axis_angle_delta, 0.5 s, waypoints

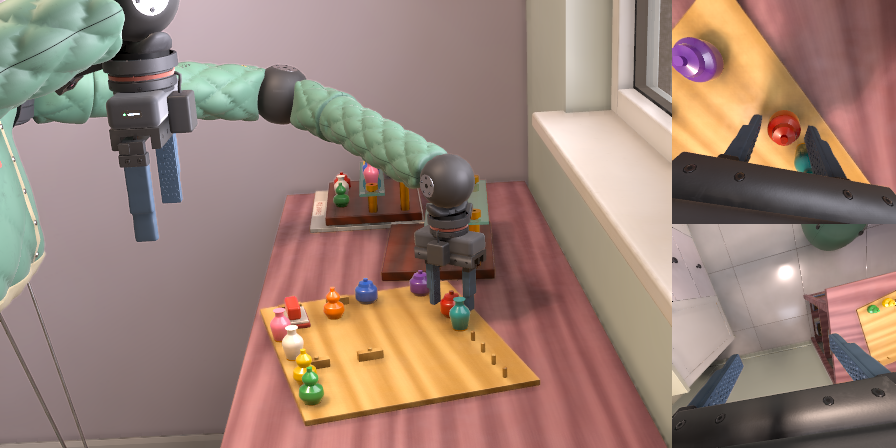R 524 -525 1179, 0 0 -100, 0 100 0, 110. L 841 110 798, 0 0 -100, 81 -59 0, 55. Base. Camera 755 -1461 1463, -6 95 -31, 100 4 -7

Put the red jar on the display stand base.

right position: 0.0 0.0 0.0
left position: 0.0 0.0 -0.6; rotation: -0.14 -0.99 0.03 0.2; gripper: 3.4
base: 0.0 0.0 0.0
